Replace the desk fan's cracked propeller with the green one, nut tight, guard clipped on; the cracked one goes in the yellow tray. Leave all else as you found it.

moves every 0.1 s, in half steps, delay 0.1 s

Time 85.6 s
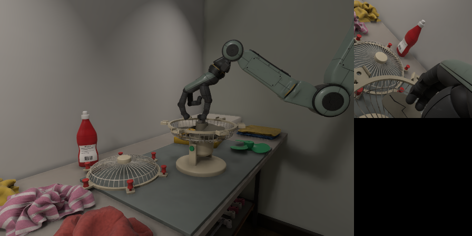C510 R516535447499600501406499533045t523524649i531589650m508589650r487548580e619519421

R516500540t495499500
R499500545t495501500
R478500540
R464500528t498504500
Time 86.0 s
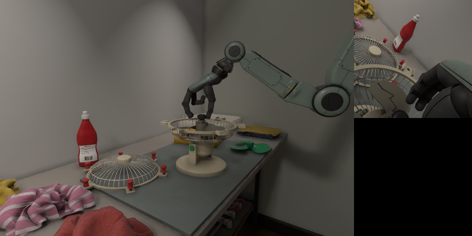C510 R519535455500600501406499533049t519520649i531589650m508589650r487548580e621519423

R455498509
R454500491t501503500
R463498471t502503500
R479500455t504502500
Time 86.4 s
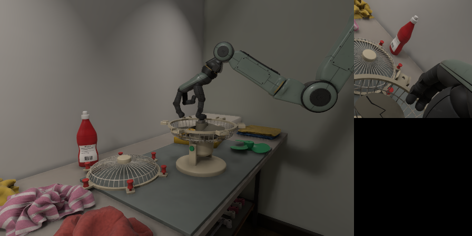C510 R509535456500600500406500533045t516524649i531589650m508589650r487548580e613516426

R504500449
R525502451t504497500
R542502471t503495500
R550500494t501494500
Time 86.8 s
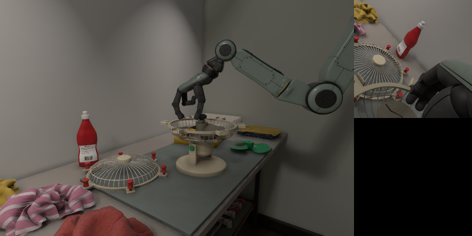C510 R511535446500600501406499533042t521528648i531589650m508589650r487548580e614517422

R545500515t499495500
R533502531t497496500
R517502542
R499500545t496500500
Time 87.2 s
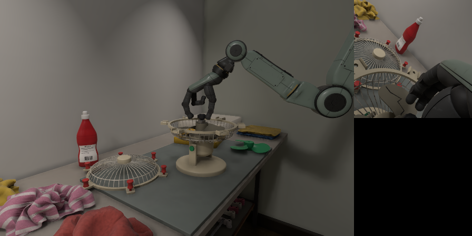C510 R519535450499600501406499533049t522521649i531589650m508589650r487548580e621520421

R480498538t497502500
R464500528t498504500
R455498509
R454498491t501504500
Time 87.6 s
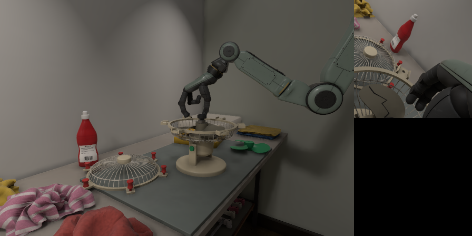C510 R514535458500600500406500533049t517521649i531589650m508589650r487548580e617518425

R463498470t502504500
R478500453t504503500
R504502449
R525502451t504497501
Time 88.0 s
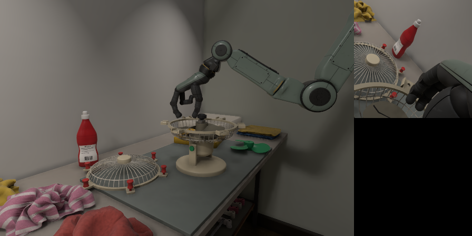C510 R507535451500600501406500533042t518528648i531589650m508589650r487548580e611515424

R542502471t503495501
R550502494t501494501
R545502515t499495501
R535500531t497496500
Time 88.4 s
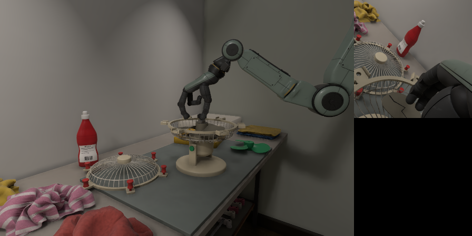C510 R516535447499600501406499533045t523525649i531589650m508589650r487548580e618519421

R516500540t496497500
R499500543t496500499
R480500540t497502499
R464500530t498504499
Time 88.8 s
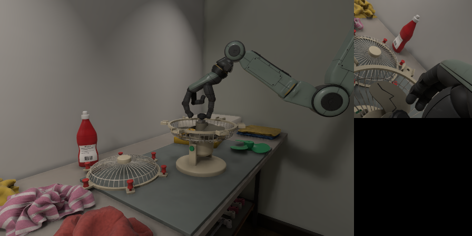C510 R519535455500600501406499533051t519519649i531589650m508589650r487548580e620519423

R455498509t499504500
R454498491t501505500
R465500469
R478500453t504503500
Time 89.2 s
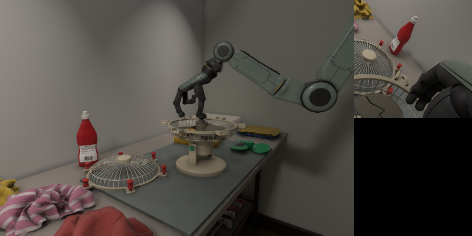C510 R509535457500600501406500533046t516524648i531589650m508589650r487548580e613516426

R504502447
R525502451t504497501
R542502471t503495501
R550500496t501494501
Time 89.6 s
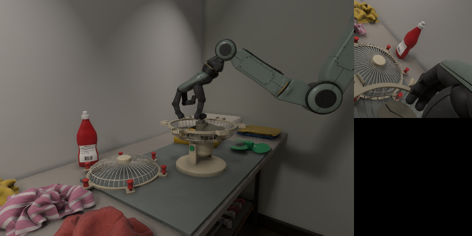C510 R511535446500600501406499533042t521528648i531589650m508589650r487548580e614517422

R545500515t499494501
R537502527t497495500
R529502518t496497500
R522500500t496500499
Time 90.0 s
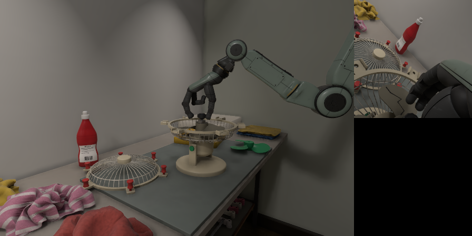C510 R520535450499600501406499533049t521521649i531589650m508589650r487548580e621520421

R514500496t499502500
hold
Rt500502500
hold
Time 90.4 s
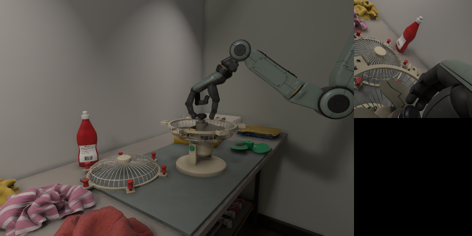C510 R522535449499600501406499533047t519523649i531589650m508589650r487548580e624520421

R498500500
R490498502
R481496509498500498500
R484498525
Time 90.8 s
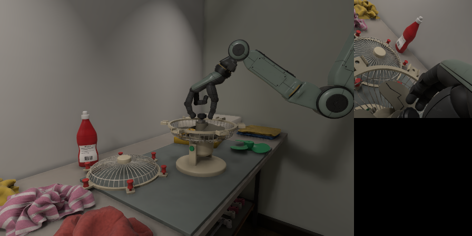C510 R521535449500600500406500533046t519523649i531589650m508589650r487548580e623520421

R486500539
R479500536
R466498528t500505500
R455498511
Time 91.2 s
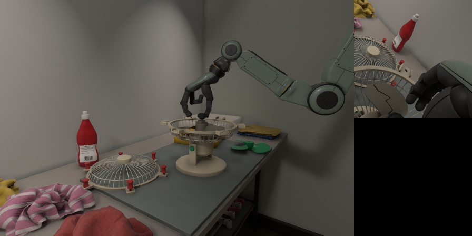C510 R517535456501600499406501533050t518520649i531589650m508589650r487548580e618518425

R452500491t503505499
R465502469t504504499
R481500454
R504500449
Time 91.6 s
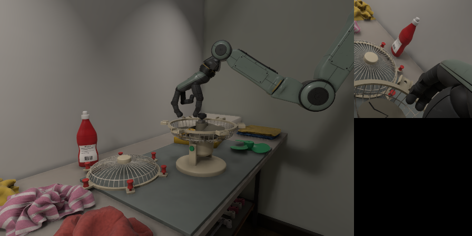C510 R508535454501600499406501533042t518528648i531589650m508589650r487548580e611515426

R523500454t503497501
R538502474t502495501
R546502497t500495501
R543502515t499496501
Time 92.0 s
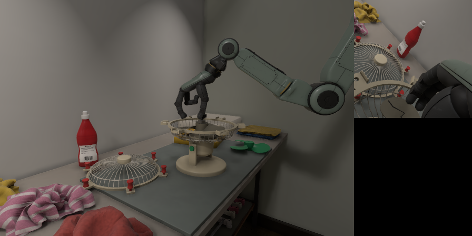C510 R513535446500600500406500533044t523526648i531589650m508589650r487548580e615517422

R533500529t497496501
R516500540t496498500
R499500543t495501500
R480500538t496503499
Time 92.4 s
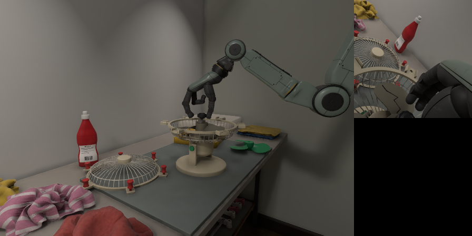C510 R519535453500600500406500533050t521519649i531589650m508589650r487548580e620519423

R466500528t497504499
R455498511t499505499
R454500493t501504500
R465500471t503503500
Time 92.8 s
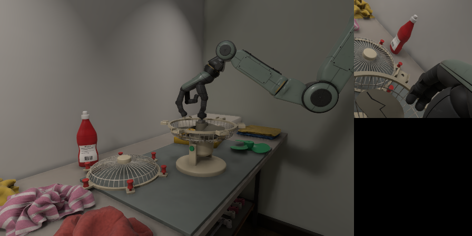C510 R512535457501600499406501533046t516523648i531589650m508589650r487548580e614516426

R481500454t503501500
R502500449t504498500
R523502454
R540502473t501494501
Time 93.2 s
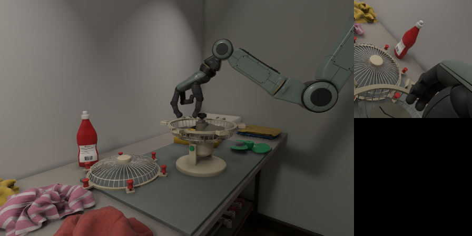C510 R509534449500600500406501533041t520528648i531589650m508589650r487548580e612516424

R548500494t500495501
R543500515t499496501
R535502527t497498500
R527500516
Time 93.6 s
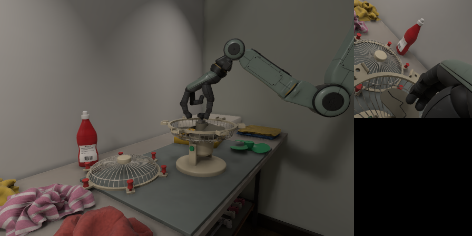C510 R518534448500600500406500533048t522521649i531589650m508589650r487548580e619519421

R522502499t498501500
R513500494t499502500
Rt500502500
hold
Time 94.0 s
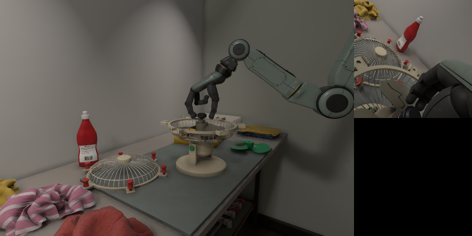C510 R522535449500600500406500533047t519522649i531589650m508589650r487548580e623520421

hold
hold
R502498500t500502500i500498500m500498500
R502496500t500506500i500495500m500495500
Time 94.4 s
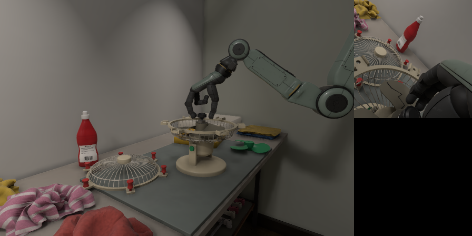C510 R522535449500600500406501533046t519523649i531589650m508589650r487548580e623520421

R502496500i500495500m500495500
Rt500505500i500495500m500495500
Rt500505500i500495500m500495500
Rt500505500i500495500m500495500
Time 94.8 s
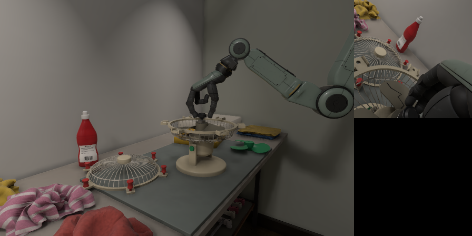C510 R522534449500600500406500533034t520529649i531583650m508583650r487548580e623520421

Rt500505500i500499500m500495500
Rt500505500m500499500
Rt500503499i500497499m500498499
R500500500500498500500t500508498i499494499m500496498r500500498
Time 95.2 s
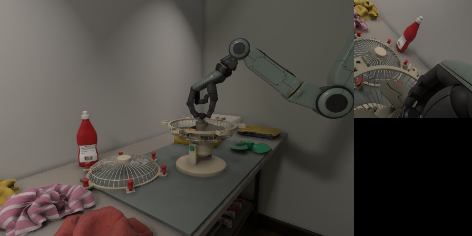C510 R522534449500600500406500533028t520533649i531582650m508581651r487548580e623520421

R500500500500484500500t501510497i499492499m500493498r500500496
R500500500500470500500m500494498
R500498502500458500500t501511497i499492498m500493498r500500496
R500498502500450500500t501513497r500500497
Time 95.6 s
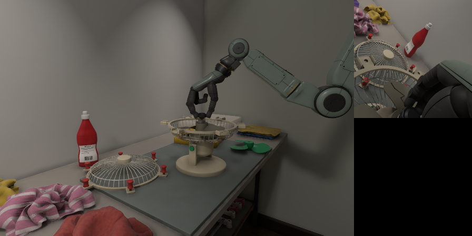C510 R522534449500600500402500518026t520534649i531580650m508579650r487548576e622520423

R500494502500458500500t501514496i499491497m500492497r500500497
R502490500500470500500t501515496r500501497
R502492500500484500500r500501497
Rr500501497
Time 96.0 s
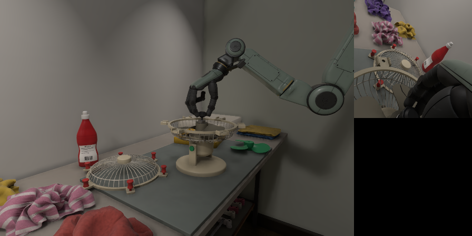C510 R522533449500600501401500489025t519534649i531579650m508579650r487549572e620518427

hold
Rt502515496r500501498
R500498500
R500484498
R497472492m500493498r500501499
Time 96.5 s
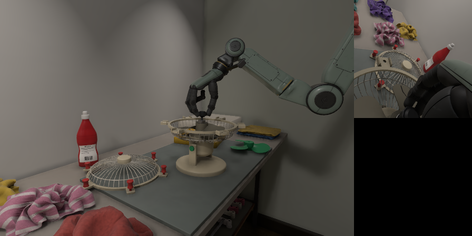C510 R522532449500600500401501489025t519534649i531579650m508579650r487550569e619518427

R491474471
R485484446500498498500
R479492416
R473498397
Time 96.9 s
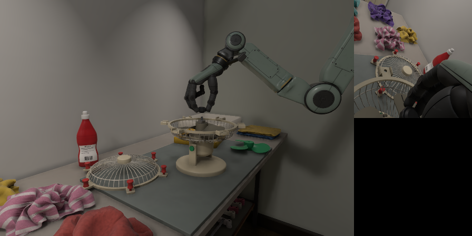C510 R521528443501600500401501488025t520534649i531579650m508579650r487551568e616517426

R472500387
R472500385498498502500
R472498385
R472500387
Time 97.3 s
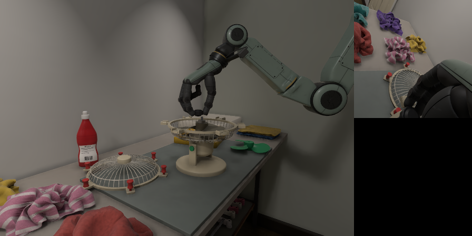C510 R514527419501600500401501488025t520534649i531579650m508579650r487551568e614517417

R473506393
R477516404500498500500
R482538428
R489562455
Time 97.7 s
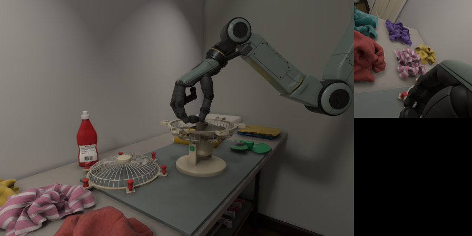C510 R508529395501600501401501487025t520534649i531579650m508579650r487551568e610516409

R495590479
R499608496498498502500
R502618502
R501620504
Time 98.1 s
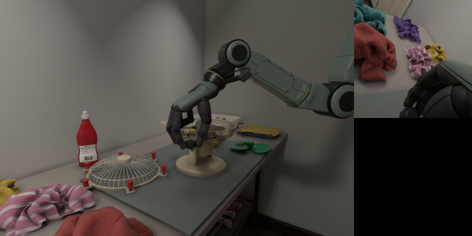C510 R507547389501600501401501486025t520534649i531579650m508579650r487551568e615518407

R501618504
R503608504
R503586504
R501562504
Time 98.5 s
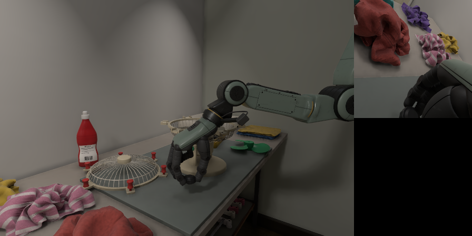C510 R507572389501600500401501485025t520534649i531579650m508579650r487551568e620520408

R501540504
R501524504500498500500
R500510502
hold
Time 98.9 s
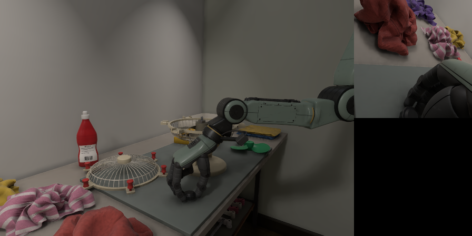C510 R507582389501600500401501485025t520534649i531579650m508579650r487551568e620520408

hold
Rt501508498i499496499m500497499
Rt500499500i500499500m500499500
Ri500501500m500501500
hold
Rt500500499i500501500m500502500
Rt500499500i500502500
Rt500495500i500506500m500506500r500500501
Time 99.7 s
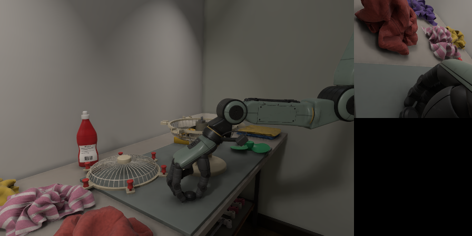C510 R507582389501600500401501485029t520532649i531580650m508580650r487551568e621520408

Rt500491500i499511500m500511500r500498505
Rt500486500i499516500m500515500r500499506
Rt500487500i499518500m500517500r500499506
Rt500492500i499517499m500515499r500499506
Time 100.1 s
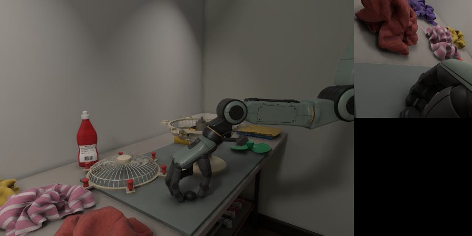C510 R507582389501600500401501485047t519523649i531589649m508590650r487550572e621520408

Rt500497500i499512499m500511499r500499505
Ri500501500r500499504
Ri501493501m500502500
Rt501508500i501494501m500498501
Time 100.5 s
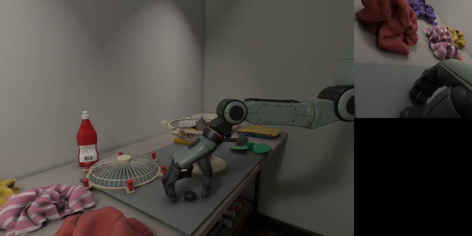C510 R507583389501600500401501485071t519515649i530606649m508604648r487549579e621520408

Rt501519498i500491500m500491500r500500497
Rt502530495i499486500m500485499
Rt502524495i499485499m500485498r500500496
Rt499482502i501501500m500501501r500500503
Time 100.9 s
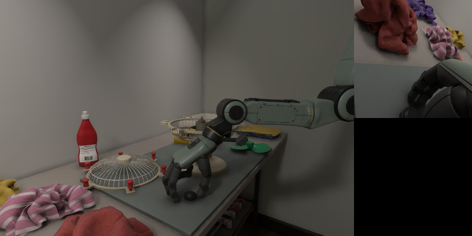C510 R507582389501600500401501485044t520533647i530596650m508596649r487549577e621520408

hold
Rt498474503i501508501m500507502
Rt500491500i501507501
R500492500t500498500i500506501
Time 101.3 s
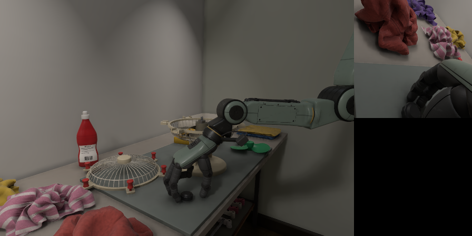C510 R507582389501600500401501485059t519517649i531595650m508596649r487548580e621520408

R500478500t500501500
R498456500500502500500i500499500
R498430502i500497499
R501408506500504500500
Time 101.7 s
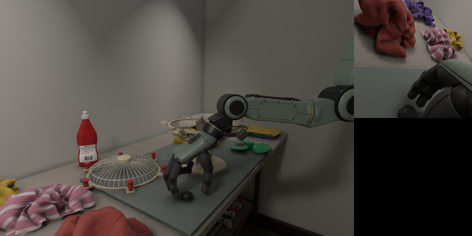C510 R507577389501600500401501485064t519515649i531600651m508597650r487549580e621520408

R504396512500508500500
R502388514500510500500
R502386514500512498500
R504390524500512498500
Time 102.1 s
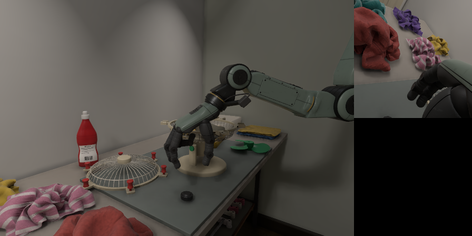C510 R507555391500600500400500490063t519515649i531597650m508597650r487549580e620519408

R508398537500512500500
R513414559500512500500
R521440582502512498500m500499500
R526468599502512498500
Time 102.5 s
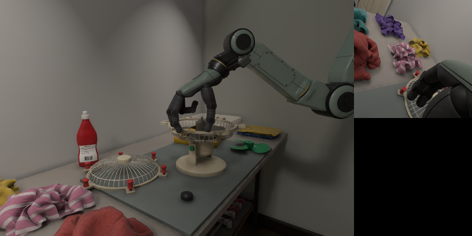C510 R509533399499600499400499500063t519515649i531597650m508597650r487549580e615518409

R526490609500514498500
R528500613500514500500
R528502613502512500500
R527502607502510500500
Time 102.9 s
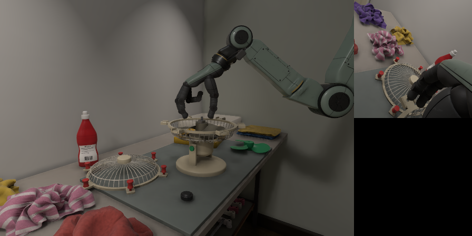C510 R515529422500600499400500509062t519515649i531597650m508596650r487549580e618519416

R526504599500508500500
R522504586500508500500
R516502562502506498500
R508502537
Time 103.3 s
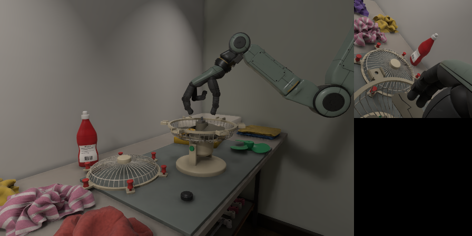C510 R521530444499600499401499516062t519515649i531597650m508596650r487549580e620519422

hold
R500500502
hold
hold
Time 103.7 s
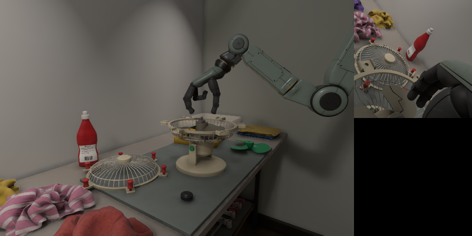C510 R522530449500600500401500517062t519515649i531597650m508596650r487549580e620519424

R500516500t500503500i500497500m500496500
R500532500t500505500i500495500m500495500
R500540498500500502500i500495500m500495500
R500542500t500504500i500495500m500495500
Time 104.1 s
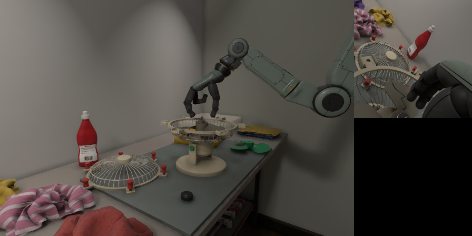C510 R522535449500600500402500517055t519518649i531594650m508592650r487549580e622520423

R500536500t500504500i500496500m500495500
R500524500t500504500i500495500m500495500
R500510500t500504500i500496500m500495500
Rt500504500i500496500m500495500
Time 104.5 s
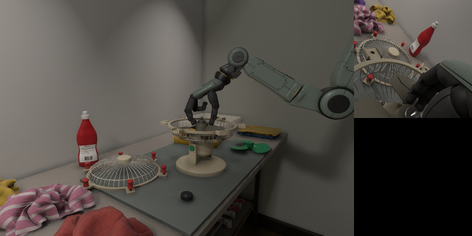C510 R522541449500600500401500517045t520523649i531588650m508587650r487549580e625521422

Rt500505500i500496500m500500499
Rt500505500i500496501m500501500
Rt500500499i500495500
R500502500t500505499i499498499m500495499r500500499
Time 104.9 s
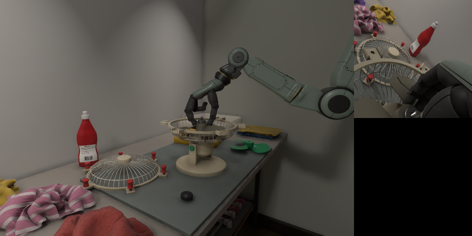C510 R522541449499600500402499517040t520527649i531586651m508587650r487549580e626521422

Rt501510498i499495498m500493498r500500496
Rt501516497i499493498m500491497
Rr500500496
Rt501515497r500500497
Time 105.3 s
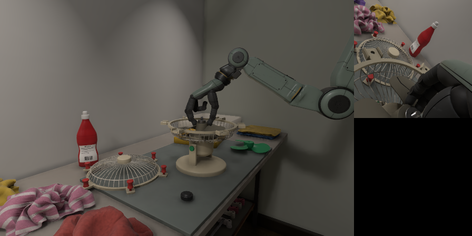C510 R522541449499600500401499517038t520528648i531585650m508585650r487549576e626521422

R500498500i499493499r500500497
R500484500r500500497
R500468500t501512498i499494499m499493498r500501497
R502456500t501514497i499493499r500501497
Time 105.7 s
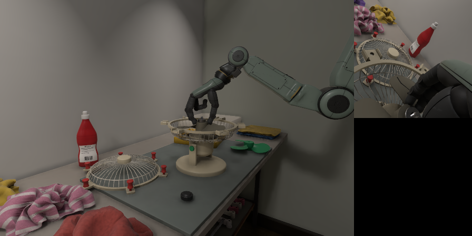C510 R522539449499600500402499517038t520528648i531585650m508585650r487549572e625521422

R500450500t500510498i499495499m500494499r500501497
R500450500r500501497
R500450502t500512498i499494499m500493498
R501452506t501514497i499493498m500492497r500502498
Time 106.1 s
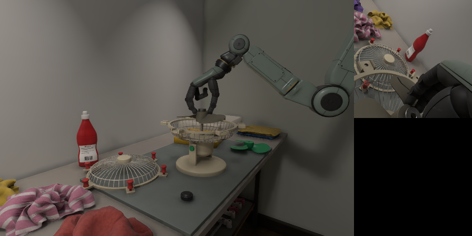C510 R522529449499600500402499517038t520528649i531585650m508585650r487550568e621519424

R502454512t501515497
R503470534500502498500
R505488558500504498500
R507496582500506500500
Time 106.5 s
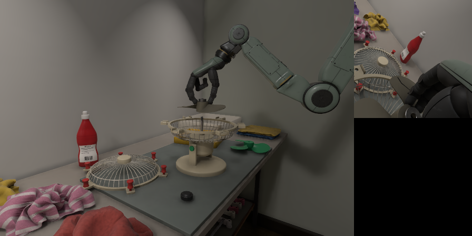C510 R522521454500600500402500518037t520528649i531584649m508584650r487552567e616517427

R510500600500508500500
R511498610500510500500
R512500612502510500500
R510498612502510502500
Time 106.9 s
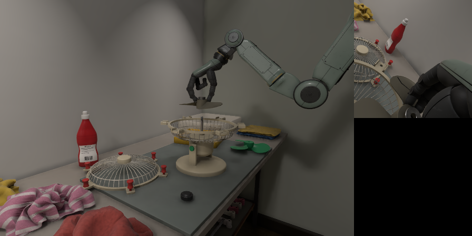C510 R525521477500600500403500525037t520528649i531584649m508584650r487552567e614514435

R512498612502512500500
R512498612502512500500
R510498612502512502500
R510500612500512502500
